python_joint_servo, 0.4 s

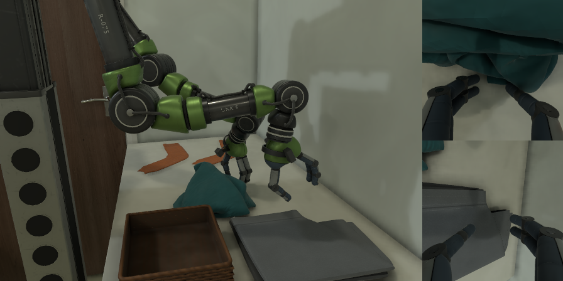R joints 17 5 94 -4 -111 -18, 523 -340 129, 47 0 -88, 88 0 47, 59, tips 0 -39 145, 12 38 146, -12 38 146. L joints -40 29 43 -20 -107 -31, 466 -51 41, 0 0 -100, -34 94 0, 44, tips 0 31 145, 12 -30 146, -12 -30 146. Torso joints 751. Base. Camera 104 -965 469, 28 92 -28, 95 -30 -3
right.servo_j([0.290, 0.092, 1.639, -0.061, -1.930, -0.309])
right.gripper.move(0.059)
right.move_thumb(0.000, -0.039, 0.145)
right.move_index(0.012, 0.038, 0.146)
right.move_middle(-0.012, 0.038, 0.146)
left.servo_j([-0.690, 0.507, 0.758, -0.350, -1.872, -0.534])
left.gripper.move(0.044)
left.move_thumb(0.000, 0.031, 0.145)
left.move_index(0.012, -0.030, 0.146)
left.move_middle(-0.012, -0.030, 0.146)
torso.move(0.751)
base.move(0.000, 0.000, 0.000)

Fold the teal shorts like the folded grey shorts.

right.gripper.move(0.060)
right.move_thumb(0.000, -0.039, 0.146)
right.move_index(0.012, 0.038, 0.147)
right.move_middle(-0.012, 0.038, 0.147)
left.servo_j([-0.694, 0.527, 0.685, -0.343, -1.824, -0.513])
left.gripper.move(0.045)
